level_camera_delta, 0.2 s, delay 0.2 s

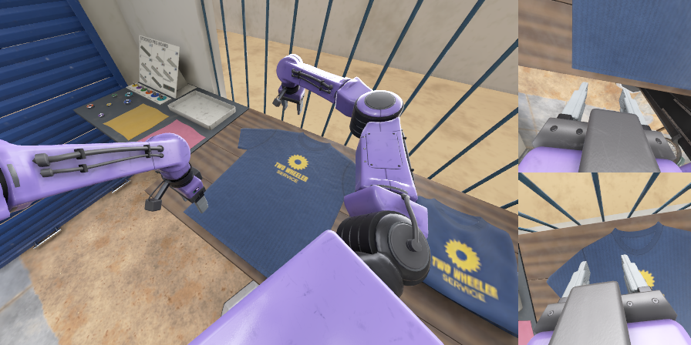R 151 449 719, 22 92 32, 85 -1 -53, 60. L -194 474 258, 0 100 0, 83 0 -56, 60. Base. Head -35 52. Camera 636, 0 79 62, 100 0 0

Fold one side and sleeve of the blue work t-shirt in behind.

R501587525503505500500 L500573500500501500500 B500500500
